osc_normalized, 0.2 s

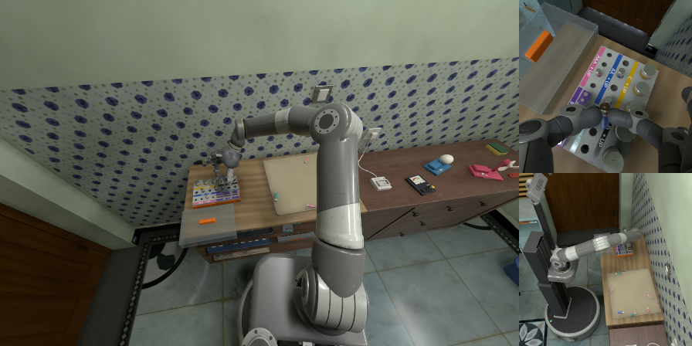R 512 398 973, -35 46 -81, 79 61 1, 6, tips 0 -16 158, 30 106 170, 0 13 160, -30 111 168. Base. Camera 16 162 1652, 62 4 -78, 7 -100 0

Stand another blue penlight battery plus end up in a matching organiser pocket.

[-0.097, 0.257, -0.035, 0.106, 0.087, -0.128, 1.00, 0.000, 0.000, 0.000, 0.000, 0.000, 0.000, 0.000, 0.000, 0.000, 0.000, 0.000, 0.000, 0.000, 0.000, 0.000]
